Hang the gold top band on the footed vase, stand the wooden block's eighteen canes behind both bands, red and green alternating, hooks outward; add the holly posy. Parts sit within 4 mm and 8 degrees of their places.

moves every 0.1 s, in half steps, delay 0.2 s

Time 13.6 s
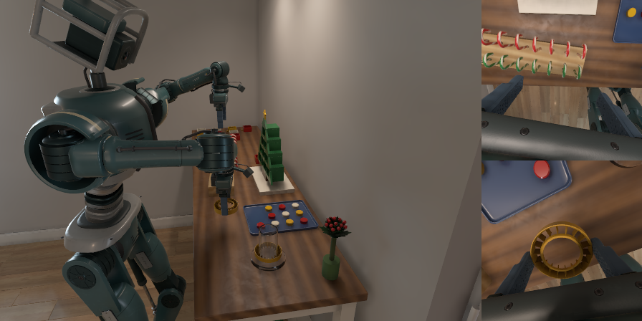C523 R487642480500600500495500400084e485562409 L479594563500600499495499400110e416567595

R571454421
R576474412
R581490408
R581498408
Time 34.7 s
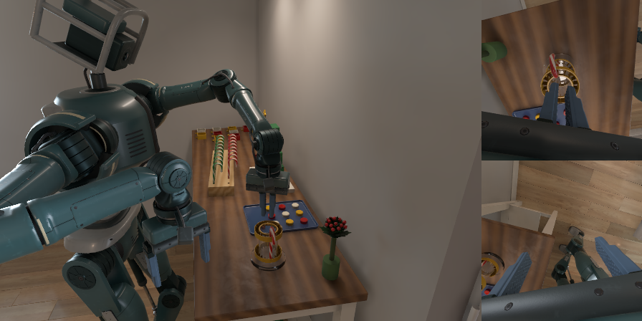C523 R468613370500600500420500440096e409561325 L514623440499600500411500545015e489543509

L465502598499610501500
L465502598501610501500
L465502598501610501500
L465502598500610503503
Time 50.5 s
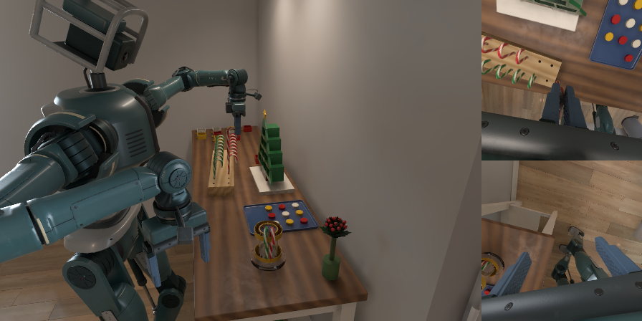C523 R468613370500600500420500440096e409561325 L495596538497600499526500403008e443548588

L514500393501390499500
L514500393501388499500e573456438
L514502390501388499500e571452429
L513500388501388499500e566454422
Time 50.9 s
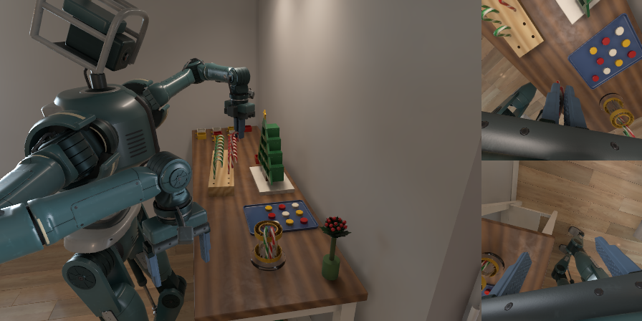C523 R468613370500600500420500440096e409561325 L497595516497600500585502447008e459540577

L514500390500386497500e561456414
L514500390500386497500
L515500388500386497500
L515500388501386499500
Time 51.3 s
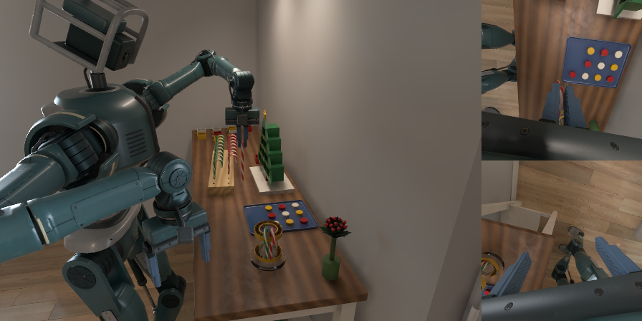C523 R468613370500600500420500440096e409561325 L500595493498600500597502525008e471531559

L514500390501386499500e532466391
L514500390500386497500e523466390
L514500390500386497500e515472388
L514500390500386497500e510480385
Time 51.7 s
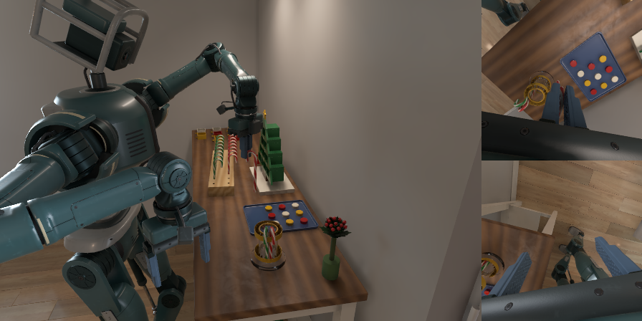C523 R468613370500600500420499440096e409561325 L503595470498600501549500587008e479524536

L514500390500386497500e501484383
L513500388500388497500e493490383
L513500391500390497500
L511504404500402497500
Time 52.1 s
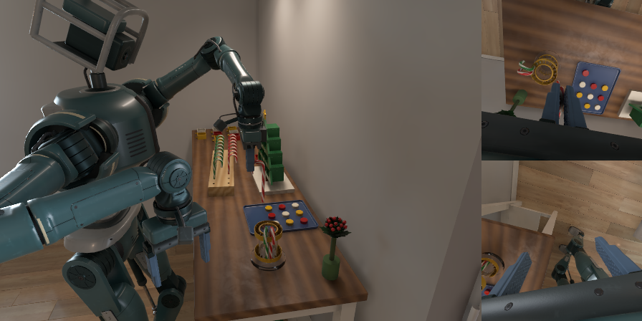C523 R468613370500600500420500440096e409561325 L505595447499600501470499595008e479521511

L510510422499420499500
L506514452499448499500
L503514477499474499500
L503508494
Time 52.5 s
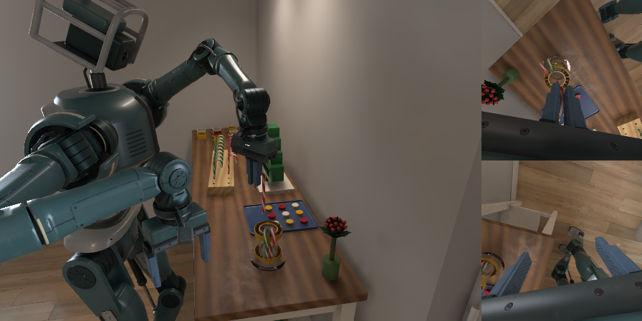C523 R468613370500600500420500440096e409561325 L507597428500600500419499558008e477523493

L501504499
hold
L500500500500500500500
L499500501
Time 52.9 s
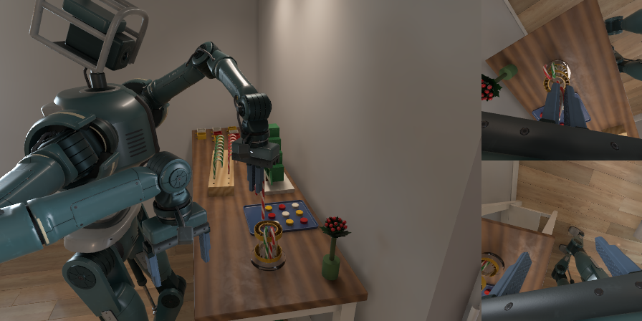C523 R468613370500600500420500440096e409561325 L507598426500600500415500553008e477524492

L499504501
L499512501
L500526503
L499540501e517526506
L499550501e520534506
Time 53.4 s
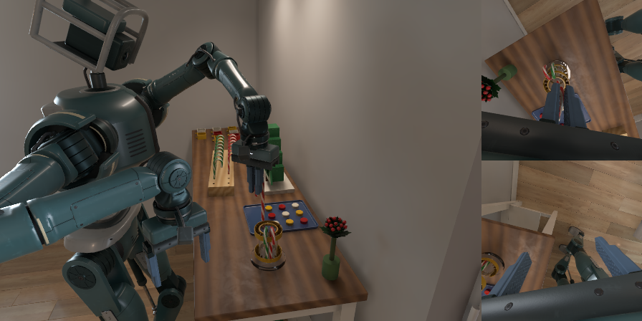C523 R468613370500600500420500440096e409561325 L507601426500600500415500552008e477525492

L499558501
L500562503e518540501
L500564500e520546500
L500568500e518548499
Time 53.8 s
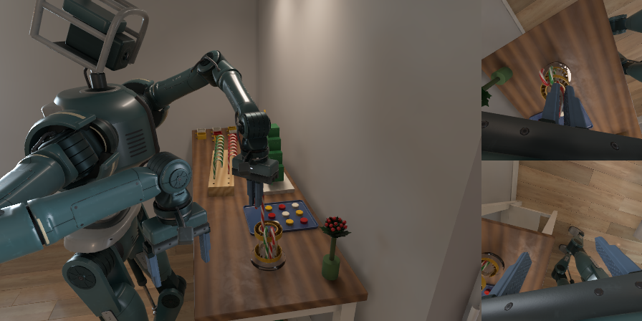C523 R468613370500600500420500440096e409561325 L507613427500600500415500552008e481532493

L500574500e518556499
L500572500e516554499
L500566500e513552499
L500554500e510546501
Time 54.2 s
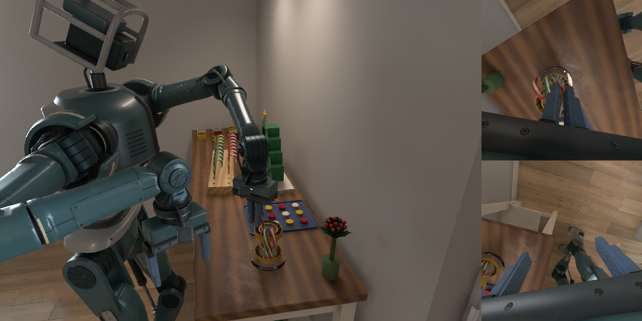C523 R468613370500600500420500440096e409561325 L507627427500600500415500552008e485543493

L500542500e507538501
L500524500
L500512500500500500504
L500504500
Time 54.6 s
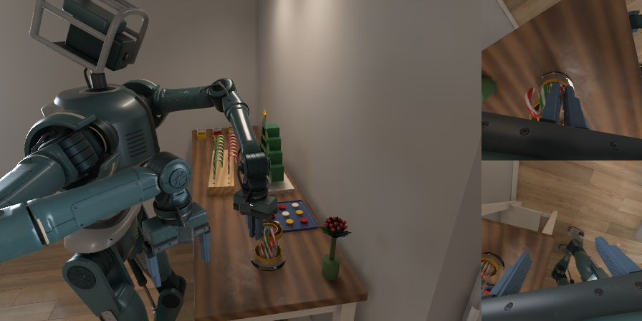C523 R468613370500600500420500440096e409561325 L507636427500600500415500552008e487551493

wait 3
L500500500
hold
hold
L500492500
L500480500
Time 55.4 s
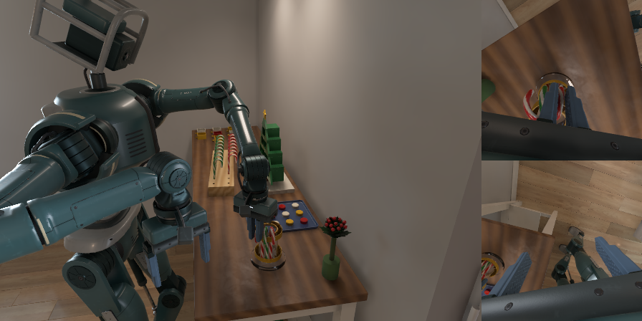C523 R468613370500600500420500440096e409561325 L507637427500600500415500552012e487551492

L500458503500502500500
L499440510500508500500
L493440533500530500500
L486452559499554501500
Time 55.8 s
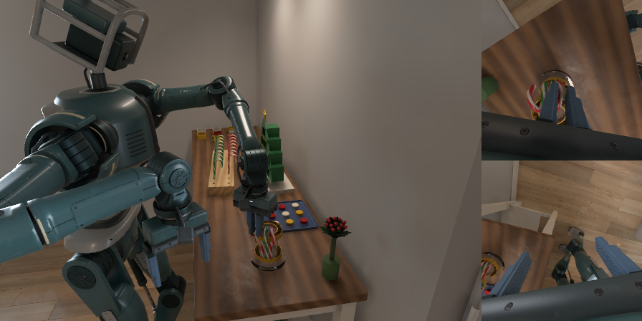C523 R468613370500600500420500440096e409561325 L507629428500600500416500554012e486546495

L480474591500580503500
L475490613500598503503
L470500623500608503500
L470502623499612501504
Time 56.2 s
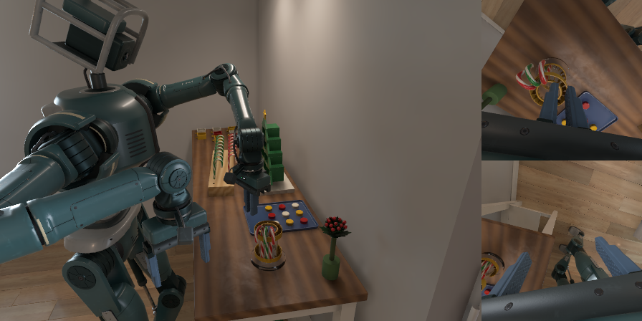C523 R468613370500600500420500440096e409561325 L503623445499600500455500589012e488540513

L470504623501612501500
L472504624501612501500
L470504626500612503500e461504619
L469502624500612503500
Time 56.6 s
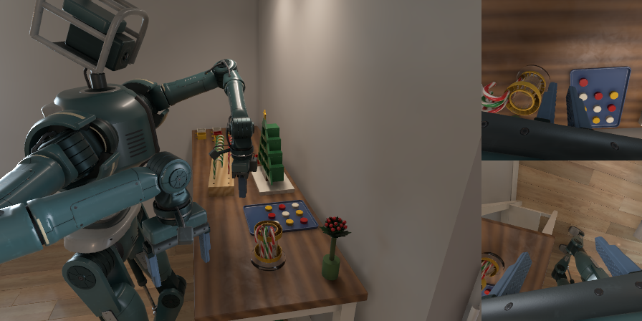C523 R468613370500600500420500440096e409561325 L498623471499600500532500595016e485540540

L470502623499612501500
L470502623499612501504
L472504622500610503500e417518606
L473502617500608503500e407534602
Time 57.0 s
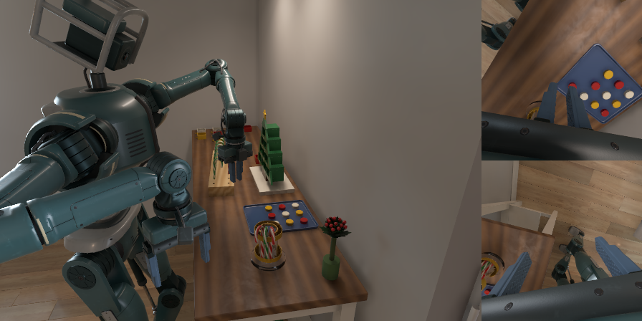C523 R468613370500600500420500440096e409561325 L492623496499600499590502543018e472543565

L475502616500604500500e397544592
L472502616500602500500
L473502612500602503500
L475502610500600503500
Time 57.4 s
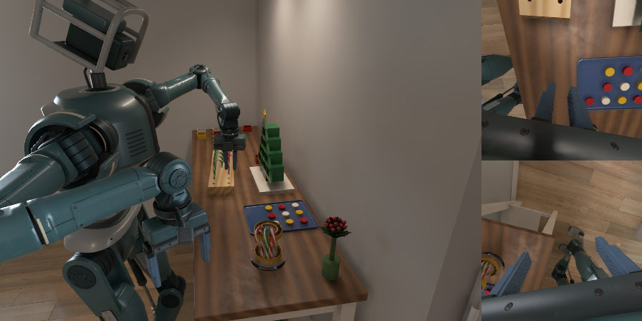C523 R468613370500600500420500440096e409561325 L486624521498600499595501469020e451551585

L476502609499598501503
L476502609499596501500
L477504605499594501500
L480510593500584503500
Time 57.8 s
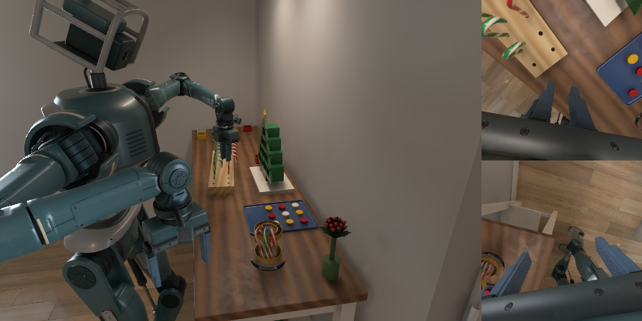C523 R468613370500600500420500440096e409561325 L481624543498600499553501415023e427561594

L483516576500568503500
L492516548500544500500
L496514521500520500500
L500508506
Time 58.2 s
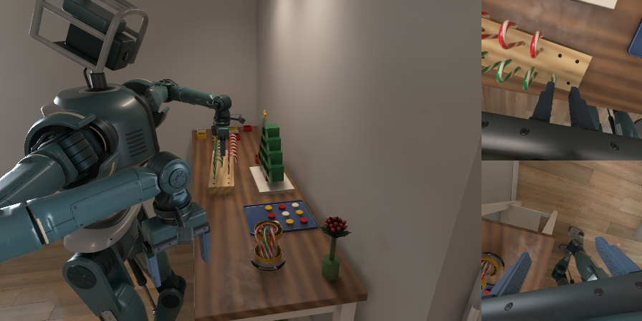C523 R468613370500600500420500440096e409561325 L478627559497600499507499400023e413566595

hold
hold
L500500500500502500500
hold
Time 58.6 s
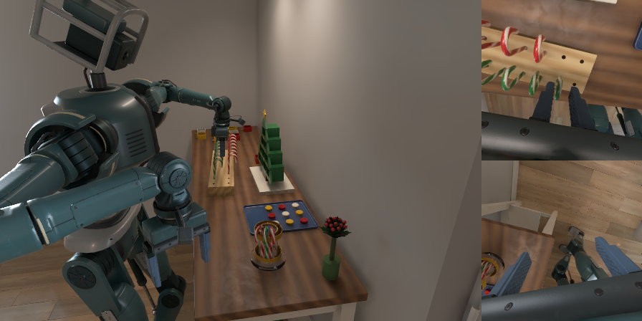C523 R468613370500600500420500440096e409561325 L478628560497600500505500400023e413566595

hold
L500506500
L500514500
L499526501
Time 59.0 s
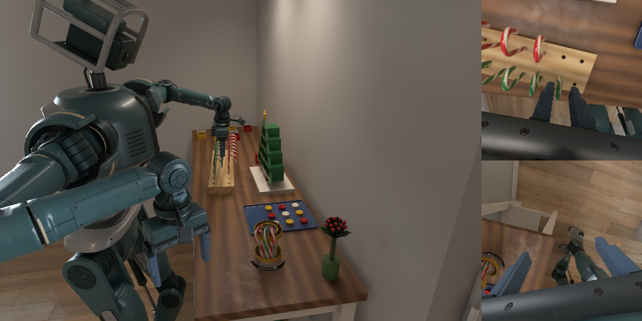C523 R468613370500600500420500440096e409561325 L478628560497600500504500400023e413566595

L500536503
L499540501
L500538500
L500528500
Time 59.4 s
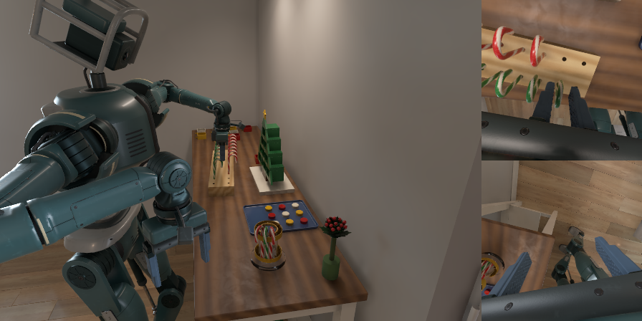C523 R468613370500600500420500440096e409561325 L478635560497600500504500400023e414566595

L500518500500500500485
L500508500
hold
hold
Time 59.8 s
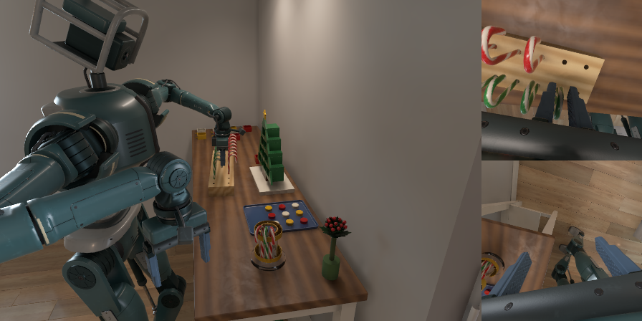C523 R468613370500600500420500440096e409561325 L478640560497600500504500400010e415565595

L500498500
L500492500
L500480500500500500497
L501456499
L501430496
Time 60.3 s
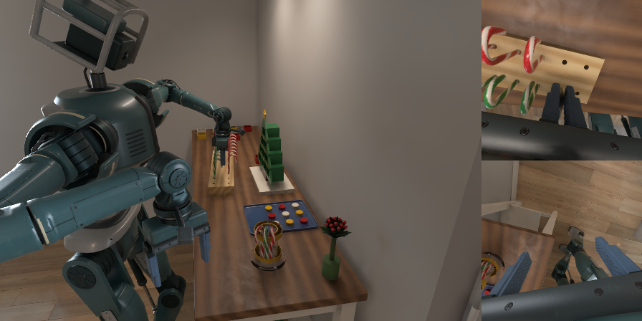C523 R468613370500600500420500440096e409561325 L478638560496600500504500400008e415565595

L501408484
L503394469500498500500
L504386453
L504388439500498500500
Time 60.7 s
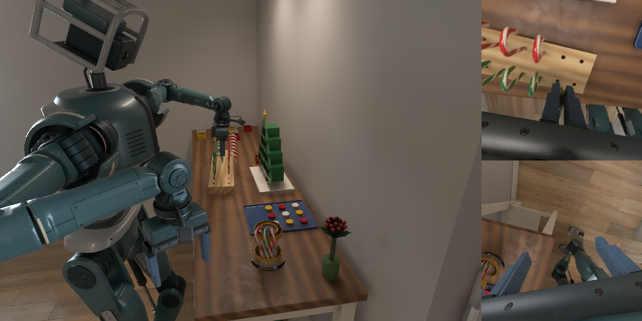C523 R468613370500600500420500440096e409561325 L478623558497600500504500400008e414565595

L506400429500486500500
L511418421500470500500
L517446409500444500500
L521474400503420500500e595446473
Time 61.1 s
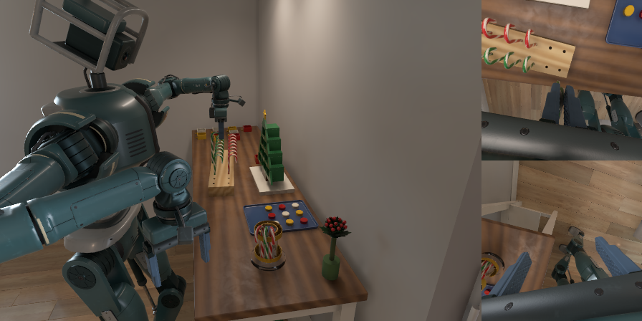C523 R468613370500600500420500440096e409561325 L479601545497600500511500401008e426559594

L523492392503402500500e599444463
L525498390501396499500e599444452
L525500390501392499500e598446442
L525502390501392499500e593446429
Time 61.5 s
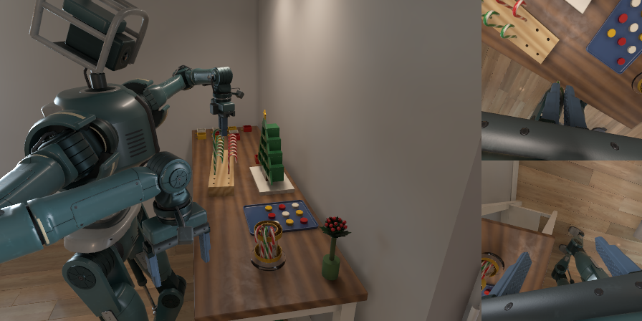C523 R468613370500600500420500440096e409561325 L482595524497600500564502423008e447547586

L527500388500392497500e588450421
L527500388500392497500e579452415
L527500388500392497500e572454405
L527502388501392499500e565458398
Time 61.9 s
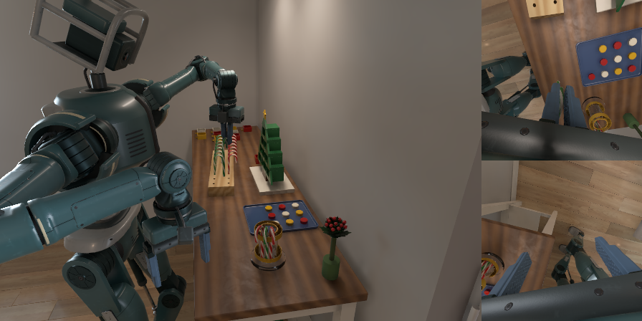C523 R468613370500600500420500440096e409561325 L487595501498600500599502488008e465536570

L527502388500392497500e555462394
L527502388500392497500e545464392
L527500388500392497500e535468388
L527500388500392497500e527472385
